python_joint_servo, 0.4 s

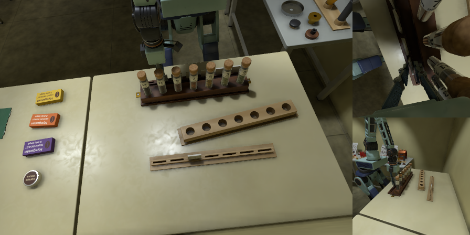R joints 36 29 13 134 -20 18 -95, 338 -139 63, 0 0 -100, 100 -1 0, 19. Torso joints 343. Base. Camera 868 -79 728, -44 -3 -90, 10 99 -8
arm.servo_j([0.629, 0.513, 0.224, 2.339, -0.354, 0.322, -1.660])
arm.gripper.move(0.019)
torso.move(0.343)
base.move(0.000, 0.000, 0.000)

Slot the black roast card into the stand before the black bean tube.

arm.servo_j([0.745, 0.334, 0.362, 2.325, -0.237, 0.518, -1.759])
arm.gripper.move(0.024)
